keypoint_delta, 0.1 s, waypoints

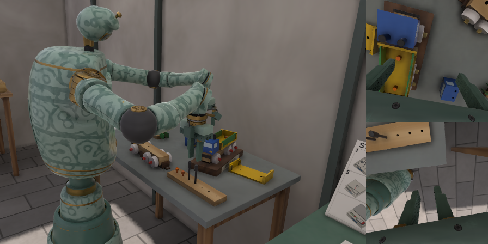R 58 437 980, 0 100 0, 70 0 -71, 26. L 107 455 1425, 0 100 0, -84 0 54, 110. Base. Camera 658, 1 31 95, 100 -4 0

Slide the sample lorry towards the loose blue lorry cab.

R499500500 L499499500499500499500501501 B529491500
